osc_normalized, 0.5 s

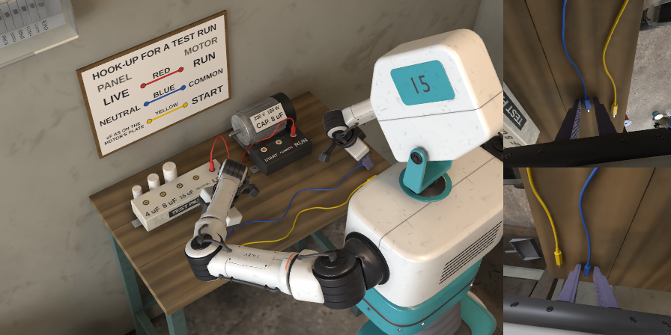R 480 -307 16, -5 -50 -86, 99 -10 0, 28. L 521 250 16, 3 39 -92, -100 6 0, 28. Camera -443 808 1545, 54 -40 -74, -62 -79 -2

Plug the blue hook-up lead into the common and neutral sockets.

[0.000, 0.000, 0.000, 0.000, 0.000, 0.000, 0.94, 0.005, 0.003, -0.002, 0.001, -0.002, 0.007, 1.00]
